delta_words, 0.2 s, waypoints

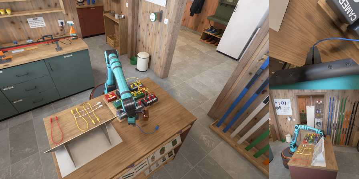R 36 918 617, 19 98 -1, 8 -1 100, 2. Base. Camera 979, 3 67 74, 100 -4 0

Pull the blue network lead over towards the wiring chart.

R left 12 down 22 away 5 ccw 2 tipleft 2 close 2 B500500500
